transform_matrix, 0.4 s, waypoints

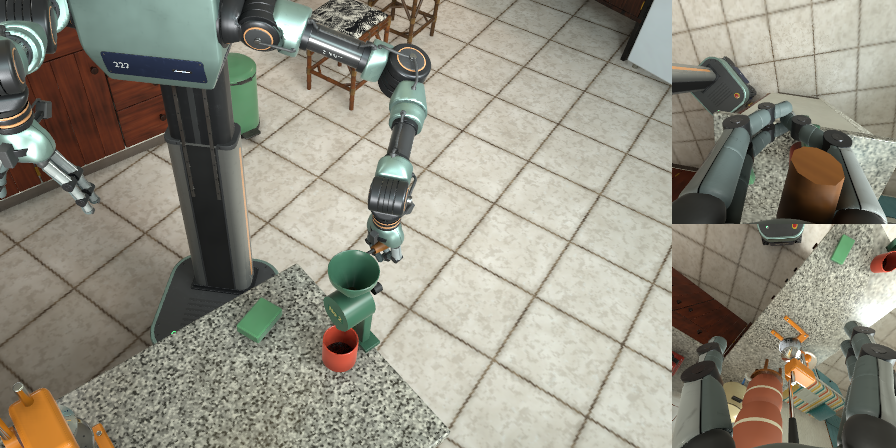R 623 3 1442, 0 0 -100, 0 100 0, 126, tips 0 -75 146, 12 74 147, -12 74 147. L 349 555 1067, -18 4 -98, 64 76 -9, 0, tips 0 4 144, 12 1 145, -12 1 145. Camera 1259 516 2170, -67 -5 -74, -12 99 4
right matrix: -1.000 0.000 -0.002 0.623 0.000 1.000 -0.002 0.003 0.002 -0.002 -1.000 1.442; gripper: 0.126; thumb: 0.000 -0.075 0.146; index: 0.012 0.074 0.147; middle: -0.012 0.074 0.147
left matrix: -0.744 0.643 -0.183 0.349 0.648 0.761 0.042 0.555 0.166 -0.087 -0.982 1.067; gripper: 0.000; thumb: 0.000 0.004 0.144; index: 0.012 0.001 0.145; middle: -0.012 0.001 0.145

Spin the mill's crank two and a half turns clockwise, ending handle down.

right matrix: -1.000 0.000 -0.003 0.623 0.000 1.000 -0.003 0.003 0.003 -0.003 -1.000 1.442
left matrix: -0.750 0.641 -0.164 0.330 0.655 0.754 -0.053 0.530 0.090 -0.147 -0.985 0.980; thumb: 0.000 0.003 0.143; index: 0.012 -0.001 0.145; middle: -0.012 0.000 0.145
